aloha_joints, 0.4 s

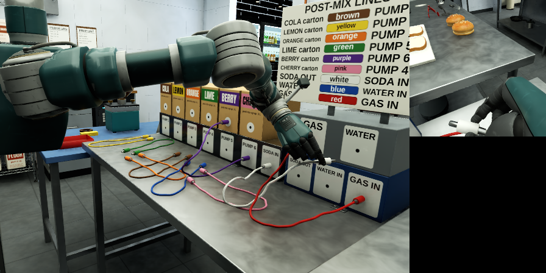R joints 103 27 -120 73 -112 104 1, 664 -289 978, 51 -37 -78, -58 -81 1, 4, tips 15 32 125, 16 59 126, 7 45 63, -10 43 56, -22 42 51. Torso joints 657. Base. Camera 47 -753 1195, 50 84 -23, 86 -50 3
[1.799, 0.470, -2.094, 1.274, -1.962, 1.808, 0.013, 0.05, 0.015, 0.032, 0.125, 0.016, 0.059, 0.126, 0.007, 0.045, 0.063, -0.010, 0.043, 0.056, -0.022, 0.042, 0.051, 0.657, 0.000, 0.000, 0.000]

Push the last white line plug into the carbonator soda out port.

[1.898, 0.491, -2.070, 1.436, -1.973, 1.817, -0.059, 0.00, 0.016, 0.045, 0.121, 0.018, 0.045, 0.122, 0.007, 0.045, 0.063, -0.011, 0.044, 0.056, -0.021, 0.041, 0.051, 0.657, 0.000, 0.000, 0.000]
